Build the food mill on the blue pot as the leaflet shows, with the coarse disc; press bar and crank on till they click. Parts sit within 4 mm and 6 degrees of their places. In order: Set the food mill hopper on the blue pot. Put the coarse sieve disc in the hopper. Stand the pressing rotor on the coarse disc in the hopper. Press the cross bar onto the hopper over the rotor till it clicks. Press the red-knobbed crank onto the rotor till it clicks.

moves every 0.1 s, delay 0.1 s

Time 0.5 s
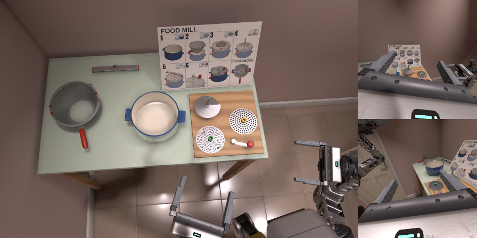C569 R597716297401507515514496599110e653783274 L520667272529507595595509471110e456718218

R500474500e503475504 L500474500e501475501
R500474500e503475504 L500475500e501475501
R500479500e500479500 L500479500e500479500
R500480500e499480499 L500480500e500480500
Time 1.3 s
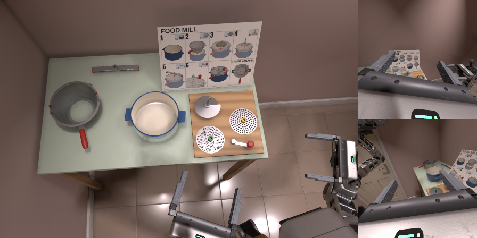C569 R597695297401507515514496599110e654763275 L520646272529507595595509471110e456698218

R500485500e497484495 L500485500e499484498
R500492500e497491495 L500492500e498491498
hold
hold
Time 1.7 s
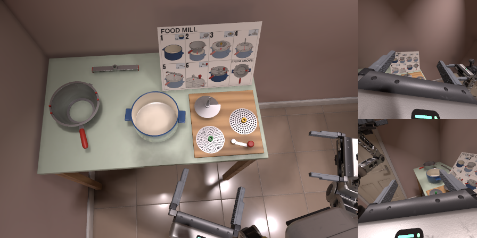C569 R597690297401507515514496599110e653757274 L520642272529507595595509471110e456692217

L500499500
hold
hold
B503500505
B512500517
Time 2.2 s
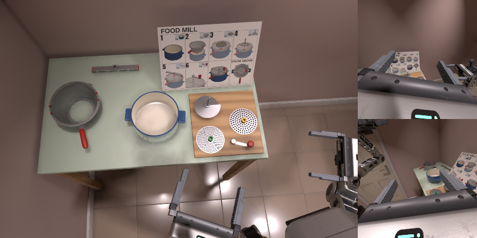C569 R597690297401507515514496599110e653757274 L520641272529507595595509471110e456692217

B523501533
B534502548
R497500502 L497501502 B541502559
L498500500 B545502566
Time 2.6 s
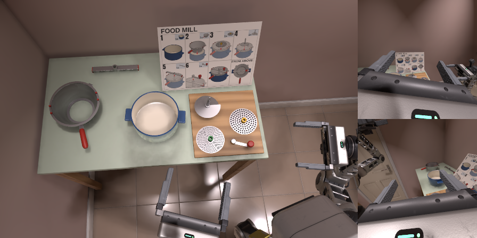C569 R584690306400507506505496600110e642757288 L510641274520507598597509479110e451692214

R499500500 B546503567
B544503563
B538502555
B530501544
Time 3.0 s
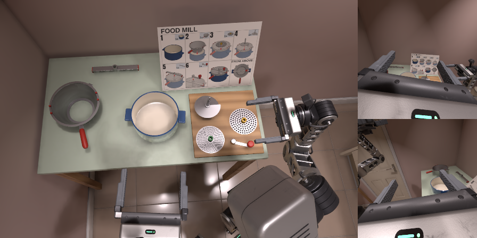C569 R552690322401507485485496599110e613757316 L486641276500507600600509499110e441692205

B519501529
R502499499 B508500512
R503499499 L502499500 B503500496
L503499500 B505500482
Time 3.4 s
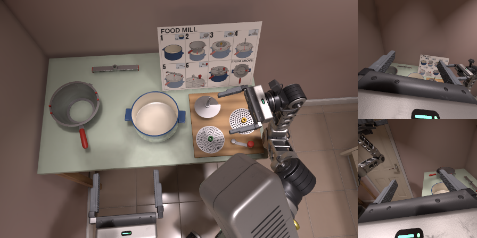C569 R536690327403507476476496597110e598757327 L474642275491507599599509509110e437692200

B511500469
R499501501 L498501502 B516499457
B520499447
R501500501 L501500502 B523499438
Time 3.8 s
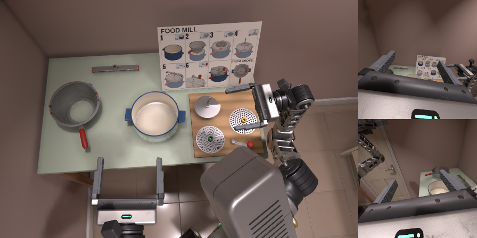C569 R543690332401507485484496599110e603757326 L476641285499507600600509500110e432692214

R501500501 B526499432
B527498428
B528498426
B527498427
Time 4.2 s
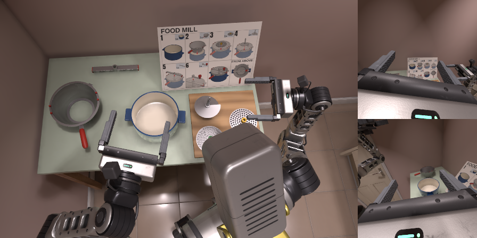C569 R556690341400507505505496600110e614757323 L482641309520507598598509480110e424692249

B526498430
B523498436
B520499444
B517499453
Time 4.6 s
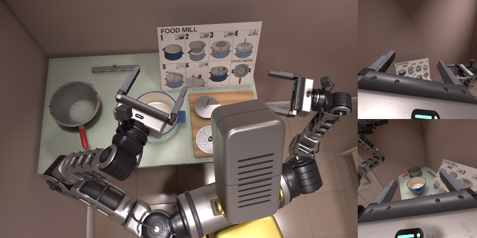C569 R573690348404507526526496596110e625757318 L493641333540507591591509459110e423692286

B513500465
R499500500 L500500499 B508500478
L499500498 B503500490
R499499499
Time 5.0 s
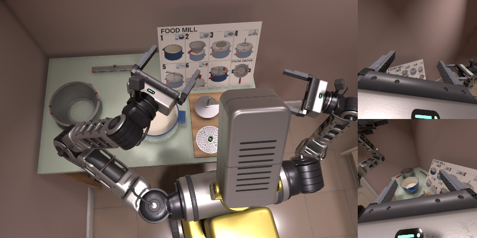C569 R581690350407507537537496593110e631757314 L501641344550507586586509449110e426692305

hold
L500500500
hold
hold
